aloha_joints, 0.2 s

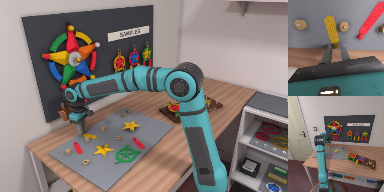R joints 3 13 97 0 69 -6, 771 -38 36, 0 0 -100, -6 100 0, 26. Camera 85 719 708, 36 -82 -44, -92 -39 -1
[0.054, 0.225, 1.697, 0.000, 1.212, -0.109, 0.24]

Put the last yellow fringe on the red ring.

[0.054, 0.230, 1.711, 0.000, 1.193, -0.110, 0.24]
